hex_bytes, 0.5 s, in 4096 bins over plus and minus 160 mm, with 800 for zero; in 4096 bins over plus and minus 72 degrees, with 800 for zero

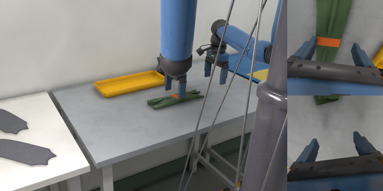R 322 507 1223, 0 100 0, -47 0 88, 92. L 133 539 1144, 0 100 0, -47 0 88, 92. Base. Camera 574, 0 44 90, 100 0 0

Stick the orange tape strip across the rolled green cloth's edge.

80080080080080080005F8087DF85080080080004E800800800
